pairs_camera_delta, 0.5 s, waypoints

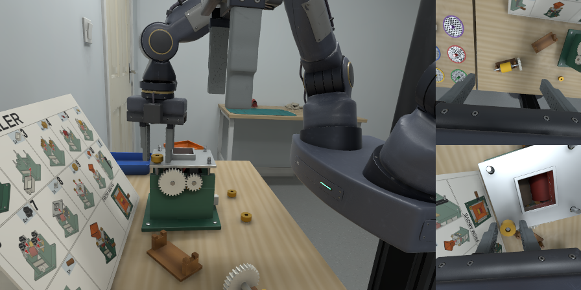R -127 22 591, -6 96 27, 100 7 -2, 36. L 8 -58 283, -6 96 27, -15 -28 95, 110. Base. Camera 345, 6 -96 -27

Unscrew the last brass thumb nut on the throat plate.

R: position x=+0 y=+0 z=+0 rotation rx=+0.1 ry=+1.7 rz=+0.3 grip=-25 | L: position x=+0 y=+0 z=+0
